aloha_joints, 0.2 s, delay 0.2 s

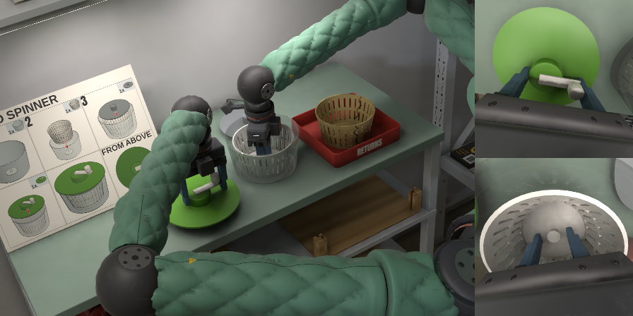R joints 108 29 -102 108 -76 82 -131, 700 2 886, 0 0 -100, 46 -89 0, 45. L joints 110 47 -104 111 103 -86 39, 721 196 907, 0 0 -100, -39 -92 0, 84. Torso joints 467. Camera -256 1076 1963, 56 -57 -60, -77 -63 -11
[1.928, 0.828, -1.813, 1.941, 1.792, -1.506, 0.681, 0.76, 1.889, 0.505, -1.788, 1.888, -1.332, 1.429, -2.286, 0.41, 0.467]

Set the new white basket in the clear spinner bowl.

[1.928, 0.828, -1.813, 1.941, 1.792, -1.507, 0.681, 0.67, 1.891, 0.504, -1.786, 1.888, -1.329, 1.432, -2.285, 0.53, 0.467]
